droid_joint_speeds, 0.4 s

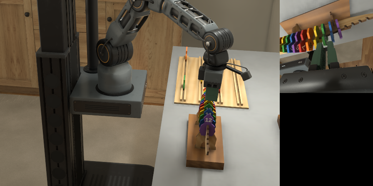R joints 45 29 78 0 74 -36, 425 -361 215, -1 0 -100, -15 -99 0, 9. Torso joints 397. Base. Camera 299 -1675 888, -7 89 -46, 100 9 2

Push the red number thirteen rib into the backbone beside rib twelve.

[-0.37, -0.34, 0.51, 0.00, -0.16, 1.00, 0.72, 0.000, 0.000, 0.000, 0.000]
